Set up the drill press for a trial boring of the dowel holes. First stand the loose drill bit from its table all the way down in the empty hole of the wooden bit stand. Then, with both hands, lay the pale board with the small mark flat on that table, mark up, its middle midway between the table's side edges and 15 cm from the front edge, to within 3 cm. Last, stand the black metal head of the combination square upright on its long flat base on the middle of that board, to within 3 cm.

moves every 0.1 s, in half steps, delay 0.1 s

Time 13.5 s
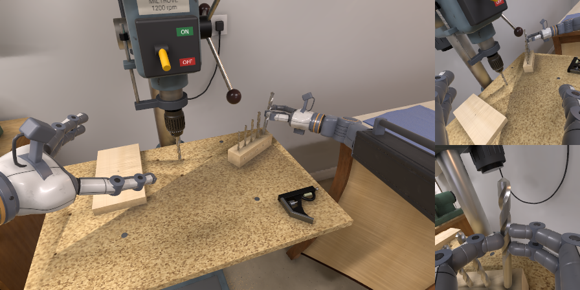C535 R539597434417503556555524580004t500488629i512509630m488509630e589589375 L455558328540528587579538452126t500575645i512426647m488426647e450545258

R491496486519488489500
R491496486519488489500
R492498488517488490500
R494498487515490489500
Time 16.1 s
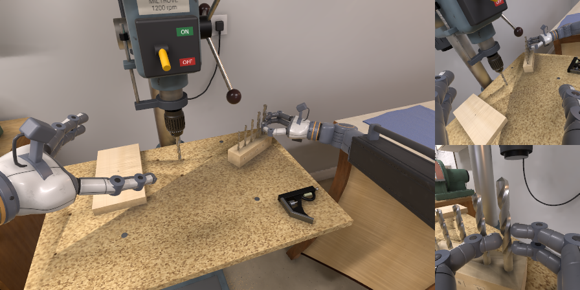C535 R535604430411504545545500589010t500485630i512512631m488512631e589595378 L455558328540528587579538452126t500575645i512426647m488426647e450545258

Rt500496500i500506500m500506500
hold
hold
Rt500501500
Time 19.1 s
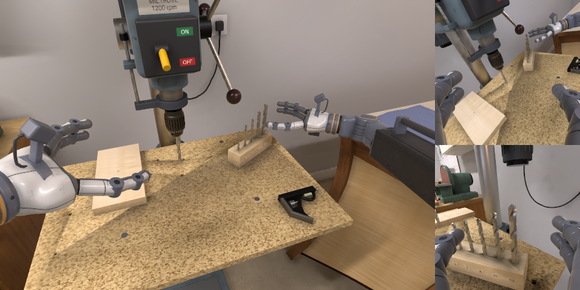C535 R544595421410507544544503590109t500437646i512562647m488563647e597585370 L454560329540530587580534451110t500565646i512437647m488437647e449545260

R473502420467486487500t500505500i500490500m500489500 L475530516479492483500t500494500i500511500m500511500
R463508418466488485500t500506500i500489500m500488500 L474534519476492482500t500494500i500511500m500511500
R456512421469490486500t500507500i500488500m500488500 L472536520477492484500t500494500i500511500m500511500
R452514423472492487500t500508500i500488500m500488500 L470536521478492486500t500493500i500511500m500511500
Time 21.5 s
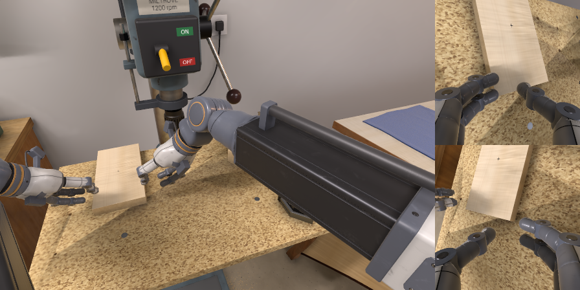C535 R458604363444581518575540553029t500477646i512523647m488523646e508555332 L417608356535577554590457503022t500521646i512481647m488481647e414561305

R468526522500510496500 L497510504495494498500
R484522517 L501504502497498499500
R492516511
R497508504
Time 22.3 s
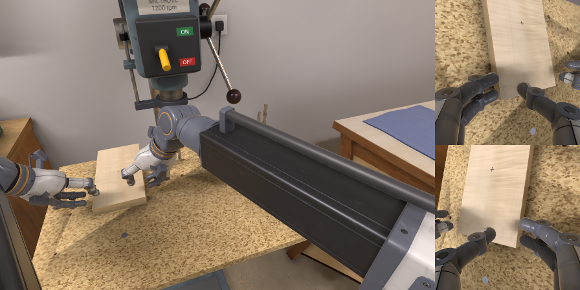C535 R449611369449583523581537546029t500477646i512523647m488523646e496560336 L416612357534579551589456509022t500521646i512481647m488481647e413562308

hold
hold
R504496498 L503494496
hold
L504494498
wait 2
R502506495502504499500 L501504497
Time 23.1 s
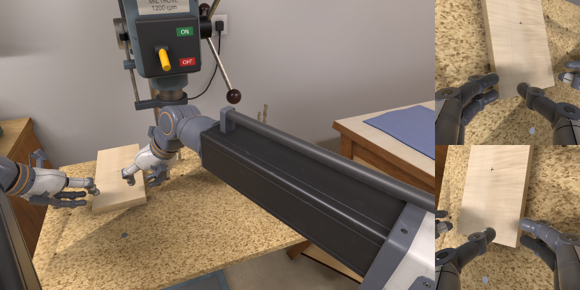C535 R449611369449583523581537546029t500477646i512523647m488523646e496560336 L416611357534579551589456509022t500521646i512481647m488481647e413562308

R501518493 L499514498500502500500
R499530489500504500500 L497524499500504500500
R499536489500506500500 L499528498500504500500
R496530491 L504524500
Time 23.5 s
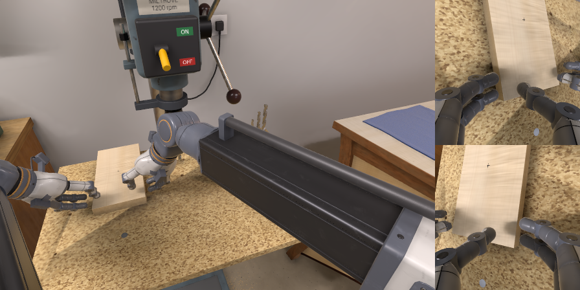C535 R449615368450583524582537544029t500477646i512523647m488523646e496563334 L415614357535579550589456508022t500521646i512481647m488481647e412565308

R490516494 L512516501
R486506493 L520506504
R483508492 L521502503
R486508489 L518500500
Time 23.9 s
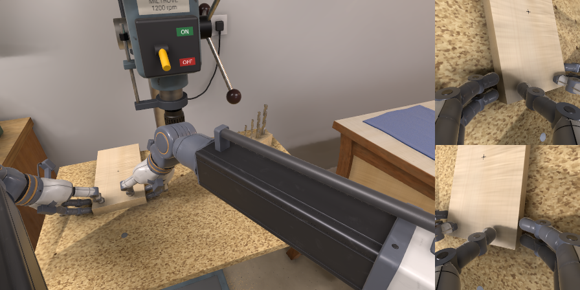C535 R447619367450583526583537543029t500477645i512523647m488523646e494567333 L417619358535579550589456507022t500521646i512481647m488481647e414569309

R490508483t500498501 L515500495
R496508469500498500500i500497500m500497500 L517500481i500502499m500502499
R503508454t500499500i500497499m500498499 L522500463i500504499m500504499
R511508439t500504499i500494499m500494499 L526500448t500499499i500506498
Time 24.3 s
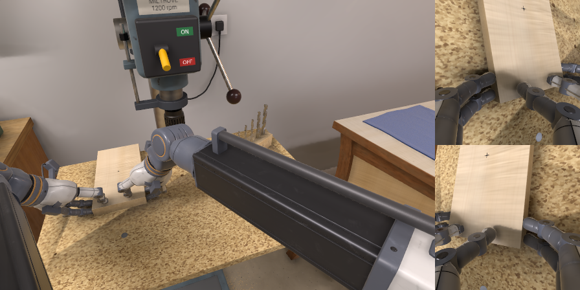C535 R446619365450582526583537543033t500477645i512527647m488527647e494567331 L419619356534579550590456507026t500521646i512477648m488477647e416568307

R514508431t500505499 L529500440i500507498m500506498
R517508428i500493498 L530500437i500508498m500507498
R517508428 L532500436t500497499i500506498m500505498
R517508428 L532500436499500498500t500494498i500507498m500506498
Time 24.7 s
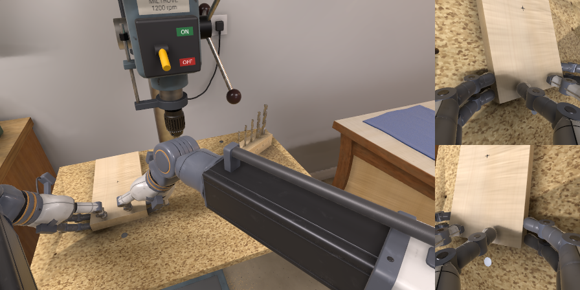C535 R449619353449582527582537543033t500478645i512527647m488528647e498567319 L423619344534579550590457507026t500520645i512477647m488477647e421568296

R517508428 L532500436
R517508428499496498500 L529500435t500495499
R518508430 L530500437i500507498
R518508430 L530500437
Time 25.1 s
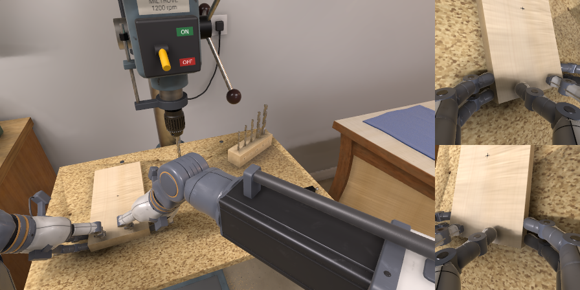C535 R454619340449582526582537544033t500478645i512527647m488528647e503567307 L428619331534579551590457508025t500518644i512476647m488476647e427568283

R518510430 L530500437
R517510437 L526500443499500498500
R515508447 L522500452
R517506465 L509498467
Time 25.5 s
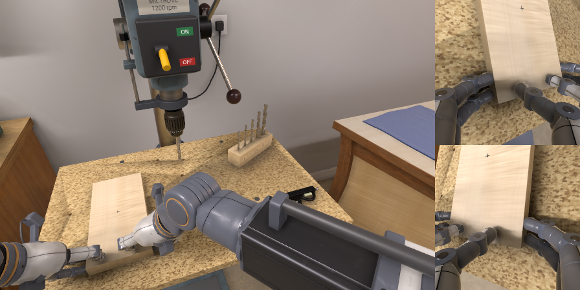C535 R458619327449582526582537544033t500478645i512527647m488528647e509567296 L432618318534579551590456508025t500517645i512475647m488476647e432568271

R518504487 L494494483
R514500516 L478492506
R508498540 L470490530i500504500
R495496564t500499500i500501501m500500501 L468492555t500505501i500499501m500499501
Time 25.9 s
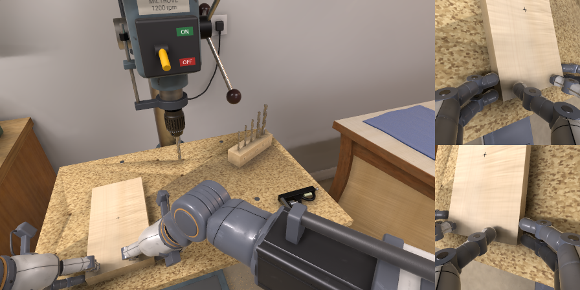C535 R461619324449582526582537544029t500477645i512523646m488524646e512566293 L432618314534579551589456508017t500515644i512481646m488481645e431567269

R483494577t500497500m500501500 L472492571
R479492581t500495501 L472492575
R480490574t500498501 L476492571t500502501
R484492556500500500500 L482494555
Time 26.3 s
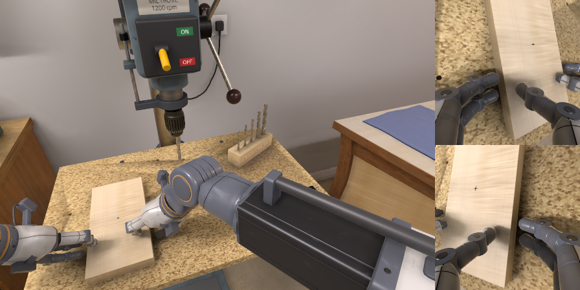C535 R458618340450583525582537544029t500476645i512522646m488523646e508566307 L425617328535579550589456508021t500519645i512481646m488481646e423566281

R490496536 L490496536
R497496517 L496496515
R502496504
L502496499
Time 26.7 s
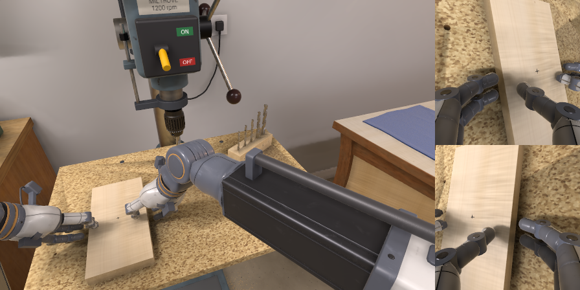C535 R456618349450583525582537544030t500476646i512522646m488523646e504565316 L422616337535579550589456508022t500520645i512481646m488481646e420566290

hold
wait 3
R501500497
hold
R502498499
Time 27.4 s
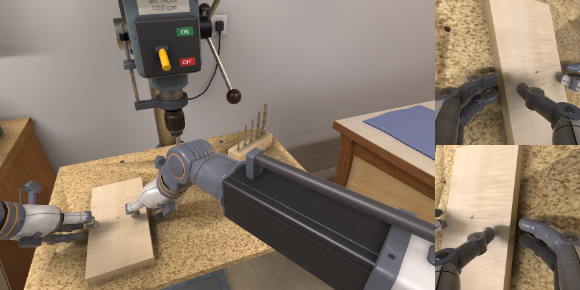C535 R456618348450583525582537544030t500476646i512522646m488523646e504565315 L422616337535579550589456508022t500520646i512481646m488481646e420566289

hold
hold
R501500502499498503500t500502499 L500500500
R500504504498494505500t500510497i500494499m500495499 L499506503500498500500
R498508510497492508500t500504499i500497500m500498500 L500510504
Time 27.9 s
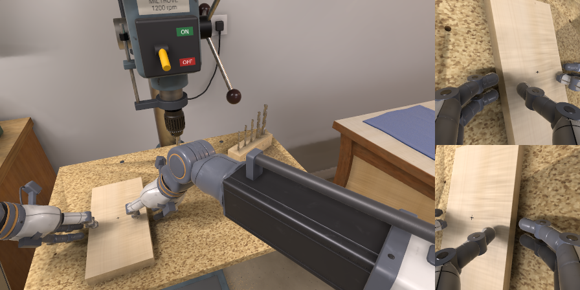C535 R456618349448582524581538545029t500477645i512522646m488523646e505566316 L421617337535579550589456508022t500520646i512481646m488481646e420566290

R494508512496492511500t500507498i500495499m500495499 L503512507501498502500
R490510507497492508500t500516494i500488496m500488496 L509510509501498502500
R483510501498494505500t500522490i500483493m500482494 L516508510
R479510497t500518492i500487495m500487495 L520508510498498501500
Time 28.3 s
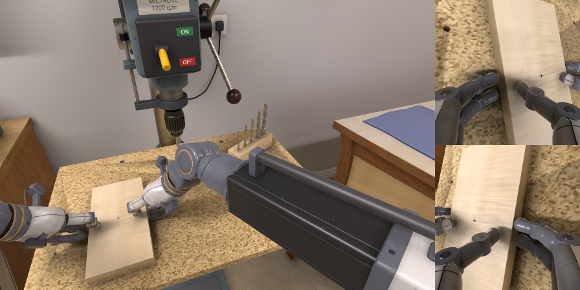C535 R454619350442579519575544549013t500485643i512515645m488515644e506568320 L422619339533579551589456510022t500520645i512481646m488481646e420568290

R476512496t500493503i500505502m500505503 L522508509
R472512493t500490505i500505503m500506503 L517510508
R472514493t500487506i500505503 L517510508t500502501i500502500
Rt500489505m500501502 Li500504500m500504500
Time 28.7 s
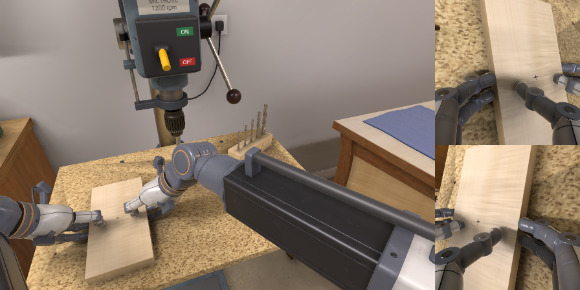C535 R452619350442579519576544549024t500483644i512523647m488523647e504568320 L425619340532580551590457511024t500519645i512478647m488478647e423568291

Rt500501500i500495499m500495500 Li500505500m500505500
Rt500508497i500492497m500493499 Li500506500m500506500
Lt500502501i500507499m500508499
Rt500508497 Li500508499
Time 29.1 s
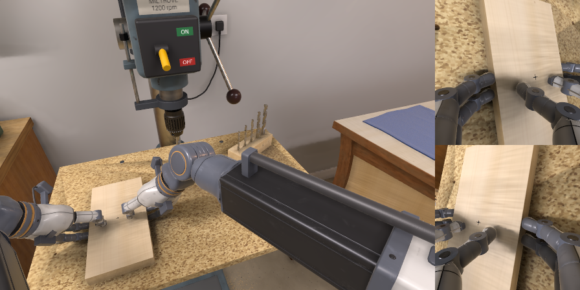C535 R451619350442579519576543549030t500478646i512526647m488524646e503568320 L425619340532580552590457511026t500520645i512477647m488477647e424568291

L512510507t500502501i500508499m500509499
R487510495 Li500509498
R487506495 L512504507i500509498m500510498
R487500495 L514498507i500510498m500510498
R489488496 L517486508m500511498
R495478498 L521476508i500511497
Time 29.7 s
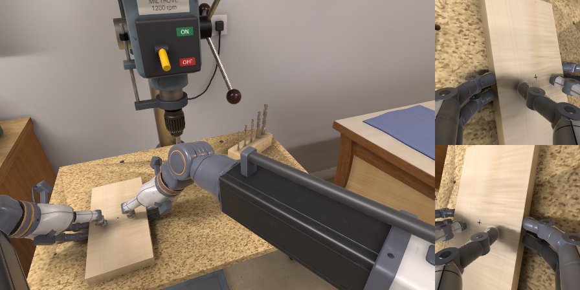C535 R451619350443580519576543549027t500482645i512527647m488526647e503568320 L425618340531580551590457512027t500521646i512478648m488477648e424568291

R511472499 L536472510t500499500m500513497
R533474500 L554476512i500513497m500514496
R555482503499500503500i500489498 L576486515501504497500i500513496m500515495
R567490506 L590492517i500514496m500515495
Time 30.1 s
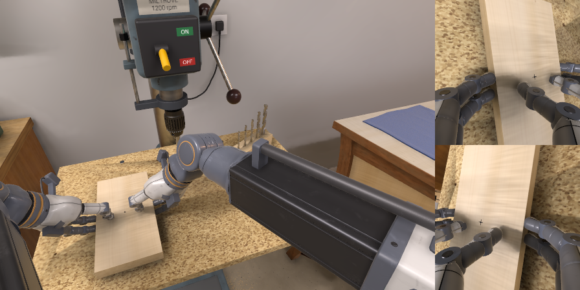C535 R457615351443580519576543548026t500485644i512528647m488528648e507565321 L431614341531580551590458512026t500521646i512478648m488477648e428564292

R574492507501500502500 L596494516i500514496m500515495
R575494509 L599494517501504497500i500514496m500515495
R575494509499500503500 L597494518i500514496m500515495
R575494509499502503500 L597496518501504497500m500515495
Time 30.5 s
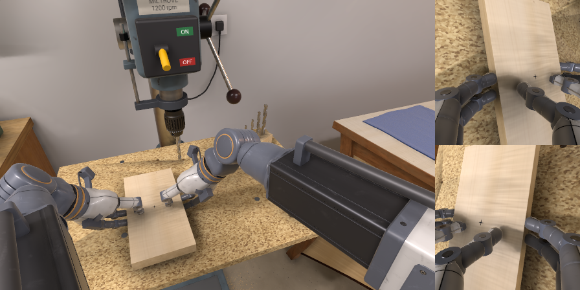C535 R474615354443580520577543548027t500485644i512529648m488529648e522564322 L448614345532580550590457510024t500521646i512479647m488479647e442563294

R572496508 L596498516i500514495m500515495
R567498506 L591500514501504497500
R550504503 L575506513
R533512500 L556512511i500513496
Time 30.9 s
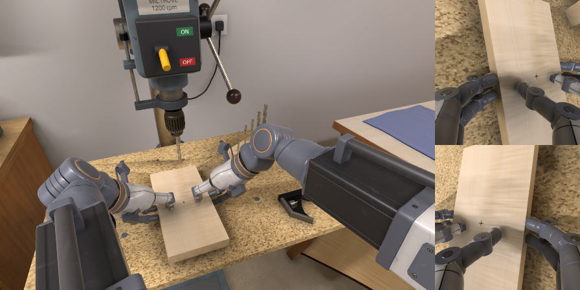C535 R491615357443580520577543547027t500485644i512530648m488530648e536564323 L464614348533580550590458509023t500521646i512481646m488481646e457564295

R512516497 L536518505t500499499
R497516495 L521518503
R490512494 L514512502
R490508494 L515508504
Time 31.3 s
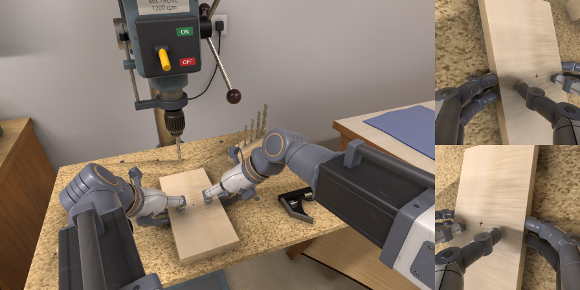C535 R495618358443580521577543547026t500485644i512529648m488528647e541567323 L468618348533580550590457509023t500520645i512480647m488481646e461567296

R490508494
Lm500514496
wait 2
R493504494t500499500i500491498m500491499 L510500502t500507501i500506497m500506497
R498502496t500494501i500495499m500495499 L504498500t500509501i500505497m500505497
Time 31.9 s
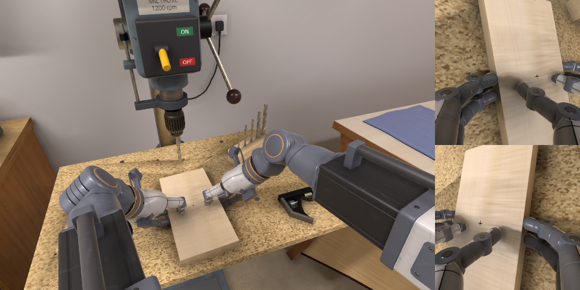C535 R495619358443580521577543547026t500484644i512527647m488527647e541568323 L468619348533580550590457509023t500520645i512480647m488481646e461568296

R509494500502496499500t500489502i500500499m500500499 L496492495t500509501i500504497m500503497
R520484504507488497500t500488502i500502500m500502500 L484480490502502499500t500504500i500502498m500502498
R532474507517472490500t500491501i500503500m500504500 L475466485t500499500i500500499m500499500
R541472507528454480500i500503500 L469456481i500493502m500493502
